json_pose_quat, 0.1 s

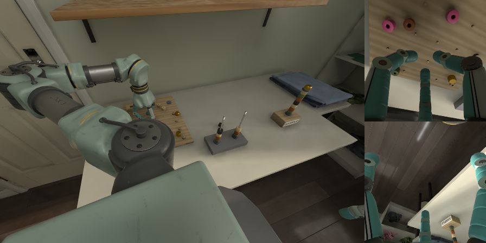R 450 -34 227, 0 0 -100, 0 100 0, 142, tips 0 -82 147, 71 41 147, -71 41 147. L 85 571 93, 0 -1 -100, 68 73 0, 29, tips 0 23 146, 20 -11 147, -19 -11 147. Base. Head 67 46. Camera 54 77 550, 27 64 -72, 92 -38 0
{"right": {"position": [0.450, -0.034, 0.227], "rotation": [0.001, 0.000, -1.000, 0.000], "gripper": 0.142, "thumb": [0.000, -0.082, 0.147], "index": [0.071, 0.041, 0.147], "middle": [-0.071, 0.041, 0.147]}, "left": {"position": [0.085, 0.571, 0.093], "rotation": [0.003, 0.366, 0.931, -0.003], "gripper": 0.029, "thumb": [0.000, 0.023, 0.146], "index": [0.020, -0.011, 0.147], "middle": [-0.019, -0.011, 0.147]}, "base": [0.000, 0.000, 0.000], "head": [1.177, 0.799]}

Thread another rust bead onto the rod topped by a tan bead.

{"left": {"position": [0.045, 0.601, 0.066], "rotation": [0.002, 0.379, 0.926, 0.000], "thumb": [0.000, 0.022, 0.146], "middle": [-0.019, -0.011, 0.146]}, "head": [1.175, 0.799]}
